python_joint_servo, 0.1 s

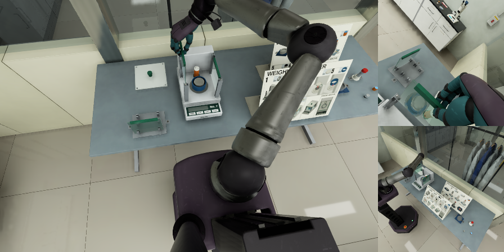R joints 40 64 78 72 -26 74 -80, 586 79 325, 6 2 -100, -20 98 1, 4, tips 14 38 125, 21 57 126, 4 55 125, -13 52 122, -27 52 110. Torso joints 782. Base. Camera 4 143 846, 42 -7 -91, -16 -99 0
arm.servo_j([0.698, 1.119, 1.356, 1.263, -0.448, 1.296, -1.400])
arm.gripper.move(0.004)
arm.move_thumb(0.014, 0.038, 0.125)
arm.move_index(0.021, 0.057, 0.126)
arm.move_middle(0.004, 0.055, 0.125)
arm.move_ring(-0.013, 0.052, 0.122)
arm.move_little(-0.027, 0.052, 0.110)
torso.move(0.782)
base.move(0.000, 0.000, 0.000)

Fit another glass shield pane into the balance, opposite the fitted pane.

arm.servo_j([0.687, 1.131, 1.348, 1.248, -0.448, 1.305, -1.401])
arm.gripper.move(0.000)
arm.move_thumb(0.013, 0.059, 0.116)
arm.move_index(0.020, 0.044, 0.121)
arm.move_middle(0.004, 0.052, 0.124)
arm.move_ring(-0.011, 0.048, 0.120)
